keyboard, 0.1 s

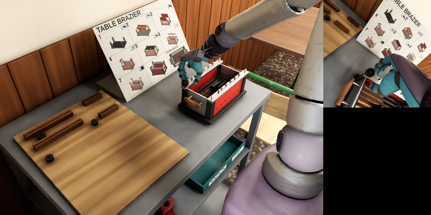R 99 608 859, 0 100 0, -74 0 67, 29, tips 15 25 124, 24 70 126, 6 68 125, -10 40 66, -22 39 60. Base. Camera 738, 0 65 76, 100 0 0

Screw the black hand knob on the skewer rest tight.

> a3 s2 q4 x1
